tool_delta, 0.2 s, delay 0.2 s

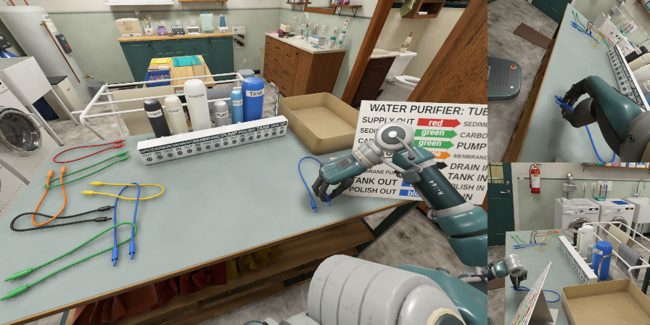R 249 441 323, -2 100 -3, -100 -2 -4, 9, tips 15 35 123, 23 59 125, 6 59 124, -10 42 56, -22 41 51. Base. Head -36 43. Camera 1353, 0 68 73, 100 0 0

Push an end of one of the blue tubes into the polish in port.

R490538481501490446491t502514495i499491497m500493497r499500499l501499501 B500500500 E500500
